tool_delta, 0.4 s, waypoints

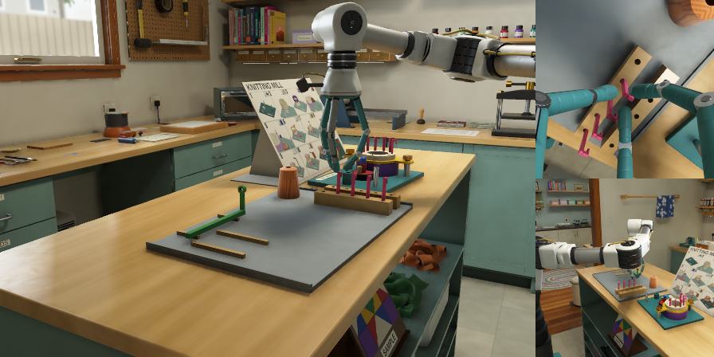R 152 213 1031, 0 100 0, 45 0 89, 18, tips 0 -15 200, 13 8 200, -13 8 200. Camera 311, 0 23 97, 100 1 0

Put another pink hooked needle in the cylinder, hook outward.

R500501523500500501499t500499500i499500500m500500500
